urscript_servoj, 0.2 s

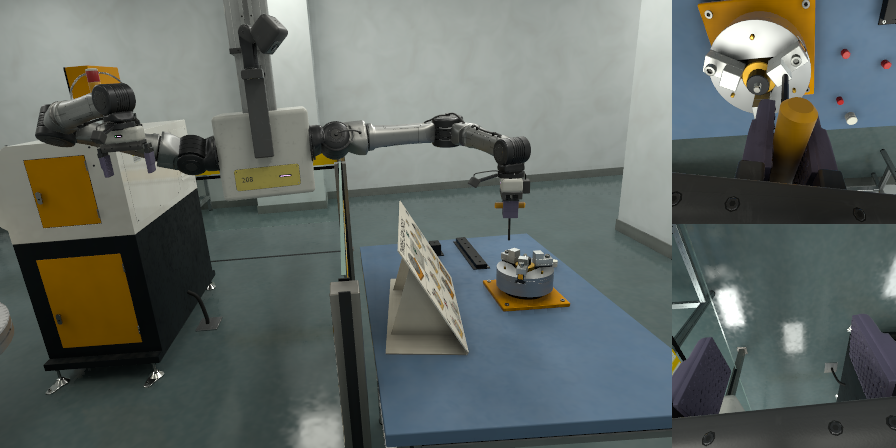R joints 145 67 -119 124 -61 98 -126, 364 -325 463, 0 0 -100, 0 -100 0, 94. L joints 29 90 -35 84 91 -84 -118, 390 674 239, 0 0 -100, -92 38 0, 17. Torso joints 405. Base. Camera 1543 86 628, -95 8 -30, 11 99 -9
servoj([2.5265, 1.1607, -2.0726, 2.1585, -1.0637, 1.7065, -2.2034]) # right
rq_move(0) # right
servoj([0.5108, 1.5773, -0.6071, 1.4716, 1.5839, -1.4728, -2.0642]) # left
rq_move(209) # left
set_torso([0.405])
set_base([0.000, 0.000, 0.0000])

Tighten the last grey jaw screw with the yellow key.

servoj([0.5296, 1.5377, -0.5832, 1.4500, 1.5460, -1.5124, -1.7146]) # left
rq_move(235) # left
set_base([0.000, 0.000, 0.0001])
